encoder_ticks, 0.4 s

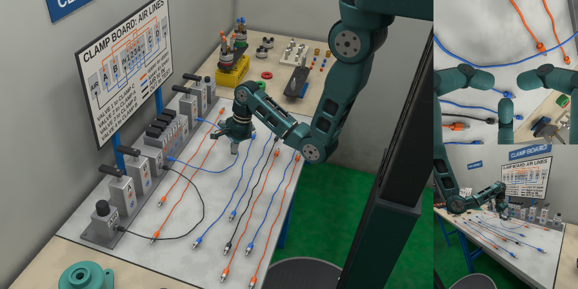R joints 15 0 113 13 -111 57, 416 -120 77, 31 -44 -84, 24 -82 52, 28, tips 0 -22 136, 19 11 136, -20 11 136. Torso joints 792. Base. Camera 29 923 973, 31 -71 -64, -92 -40 0
2222,2051,3336,2193,785,2699,28,0,-22,136,19,11,136,-20,11,136,792,0,0,2048

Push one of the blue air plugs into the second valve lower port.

2356,2107,3234,2141,789,2709,29,0,-22,136,20,11,136,-20,12,136,792,0,0,2048
